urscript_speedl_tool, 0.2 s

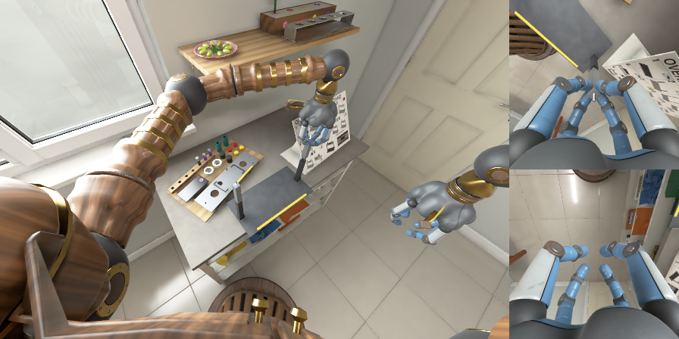R 478 558 221, 0 100 0, 19 0 98, 38, tips 0 -29 179, 28 0 179, 0 29 178, -28 0 179. L 220 516 550, 0 100 1, -59 -1 81, 14, tips 0 17 177, 17 0 177, 0 -17 177, -17 0 178. Base. Camera 807, 0 79 61, 100 0 0

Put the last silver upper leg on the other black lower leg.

speedl(in_tool([0.000, 0.000, 0.000, 0.00, 0.00, 0.00]), a=5) # right
rq_move(205) # right
set_thumb([0.000, 0.000, 0.000]) # right
set_index([0.000, 0.000, 0.000]) # right
set_middle([0.000, 0.000, 0.000]) # right
set_ring([0.000, 0.000, 0.000]) # right
speedl(in_tool([-0.001, -0.001, 0.026, 0.00, 0.00, 0.00]), a=5) # left
rq_move(254) # left
set_thumb([0.000, 0.000, 0.000]) # left
set_index([0.000, 0.000, 0.000]) # left
set_middle([0.000, 0.000, 0.000]) # left
set_ring([0.000, 0.000, 0.000]) # left
set_base([0.000, 0.000, 0.00])
